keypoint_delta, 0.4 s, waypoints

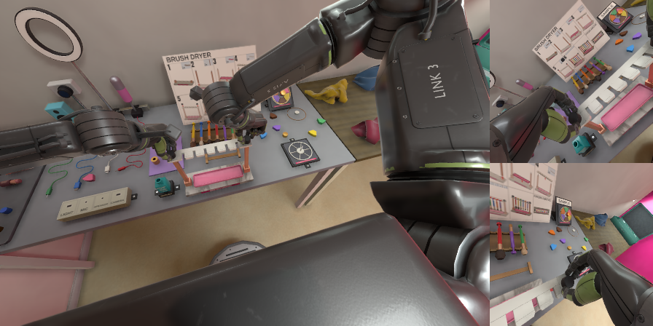R 6 399 365, 0 100 0, 61 0 80, 22, tips 15 27 125, 23 64 126, 6 64 126, -10 40 66, -22 39 59. L -229 398 300, 0 100 0, 8 0 -100, 19, tips 15 -30 124, 24 -64 125, 6 -65 124, -10 -40 65, -21 -39 59. Base. Head -16 56. Camera 624, 0 83 55, 100 0 0

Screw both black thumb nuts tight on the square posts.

R499499501505500522496500476t501513496i499493497m500491497r500500496l502500496 L499498499487500520511500485t501482494i499510497m500508497r500500496l501500496 B500500500
